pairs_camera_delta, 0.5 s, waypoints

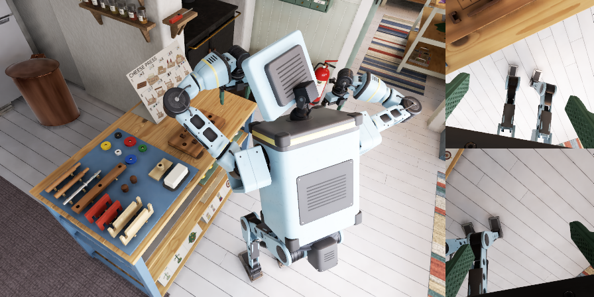R 561 -194 1454, -4 64 77, 92 -27 27, 110. L 53 -222 1238, -4 65 76, 93 -26 27, 110. Base. Camera 1892, 4 -65 -76

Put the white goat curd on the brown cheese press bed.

R: position x=+0 y=+0 z=+0 | L: position x=-38 y=+38 z=-9 rotation rx=-0.3 ry=+5.0 rz=+5.9 grip=-6 | base forward=+0 left=+0 turn_left=+0.0
